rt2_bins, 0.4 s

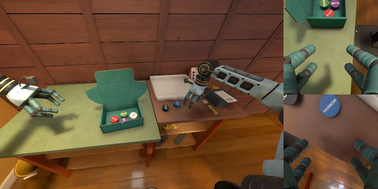R 473 -411 102, 0 1 -100, 43 -91 -1, 76, tips 19 -46 132, 19 46 131, -19 46 131, -19 -46 131. L 499 290 198, 0 -58 -82, -100 0 0, 51, tips 19 34 131, 19 -34 131, -19 -34 131, -19 34 131. Base. Head -13 40. Camera 136 -19 510, 74 -17 -65, -22 -97 0

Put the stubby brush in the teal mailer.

0 121 54 119 128 129 70 82 128 128 128 128 128 128 128 128 128 128 128 128 128 128 128 128 128 128 137 128 128 128 128 128 128 128 128 128 128 128 128 128 128 128 128 128
